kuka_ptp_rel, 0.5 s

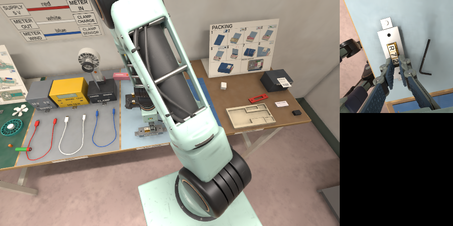R joints -20 39 -12 130 33 14 78, 384 54 51, 1 0 -100, 98 -18 1, 13. Torso joints 431. Base. Camera -13 110 755, 52 -19 -83, -35 -94 0

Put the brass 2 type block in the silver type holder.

PTP_REL {A1 0.25, A2 0.27, A3 0.29, A4 -0.02, A5 0.17, A6 -0.31, A7 -0.18}
GRIP(0.1)
